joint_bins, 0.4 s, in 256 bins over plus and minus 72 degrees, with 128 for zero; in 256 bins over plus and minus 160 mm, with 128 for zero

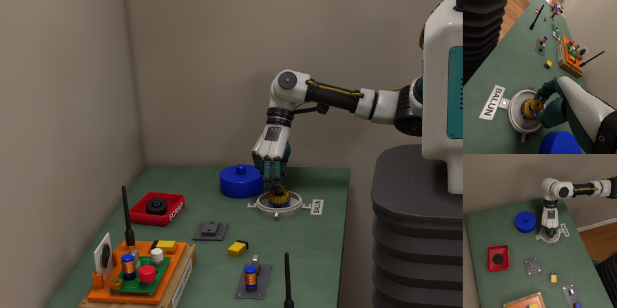R joints 11 42 97 78 -93 -68, 404 -343 61, 0 0 -100, 19 98 0, 19, tips 15 31 124, 24 66 125, 6 65 125, -10 42 56, -22 41 51. Torso joints 397. Base. Camera 65 1303 827, 24 -89 -38, -97 -24 -6

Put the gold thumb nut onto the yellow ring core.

128 127 127 127 128 127 12 128 128 128 128 128 128 128 128 128 128 128 128 128 128 128 128 128 128 128
